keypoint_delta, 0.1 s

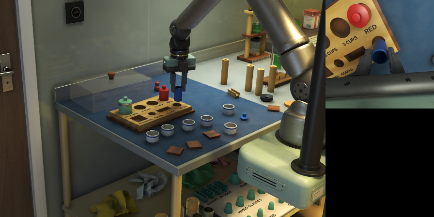R 74 646 1729, 0 100 0, 94 0 35, 29. Camera 738, 1 39 92, 100 -3 0

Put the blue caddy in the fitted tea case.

R499505499503500502494500499
